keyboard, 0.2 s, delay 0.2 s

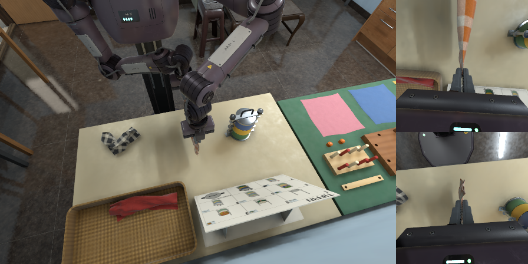R -53 651 571, 0 100 0, 97 0 24, 2. L 3 652 347, 0 100 -1, 97 0 24, 2. Base. Camera 844, 1 86 51, 100 -1 0

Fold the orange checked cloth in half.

R> x1 L> x2
